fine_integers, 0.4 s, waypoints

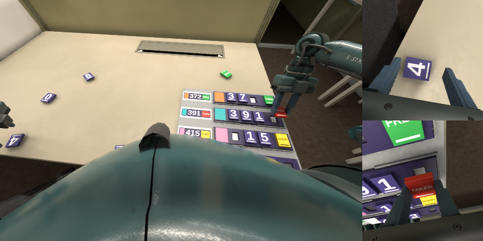R 331 -419 63, -46 11 -88, -25 -97 1, 37. L 378 563 52, 1 46 -89, 100 -1 1, 68. Base. Head -8 58. Camera 98 -10 448, 53 -8 -85, -14 -99 0
33065,-41906,6309,-29733,3745,7446,3702,37826,56264,5241,-19652,-19478,-4941,6756,0,0,0,-1444,10074

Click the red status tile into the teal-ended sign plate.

32647,-41796,5525,-29727,3804,7425,0,37826,56286,5259,-19652,-19478,-4942,6756,-2,-8,3,-1441,10074
